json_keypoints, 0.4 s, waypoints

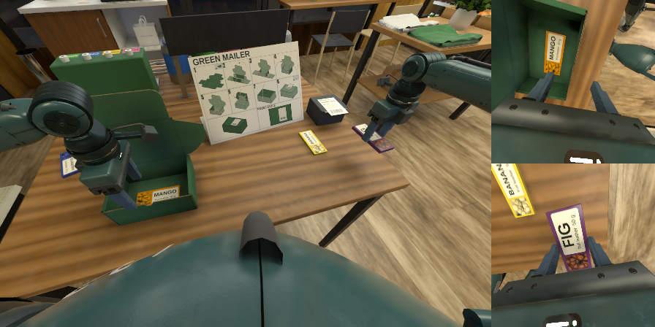R 580 -378 115, 1 0 -100, 39 -92 0, 54. L 318 271 153, 0 0 -100, -96 -29 0, 71. Base. Head 3 50. Camera 106 4 515, 64 4 -77, 6 -100 0
{"right": {"points": [579.0, -378.4, 235.3, 565.8, -343.8, 115.3, 594.4, -411.9, 115.3]}, "left": {"points": [317.8, 270.5, 273.2, 274.1, 257.9, 153.2, 361.1, 284.0, 153.2]}, "base": [0.0, 0.0, 0.000], "head": [0.057, 0.876]}

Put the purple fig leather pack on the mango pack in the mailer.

{"right": {"points": [579.3, -378.5, 235.4, 566.4, -345.2, 115.4, 593.9, -410.7, 115.3]}, "left": {"points": [317.8, 270.4, 272.5, 274.2, 257.9, 152.5, 361.2, 283.9, 152.6]}, "base": [-1.2, 4.4, 0.008], "head": [0.056, 0.874]}
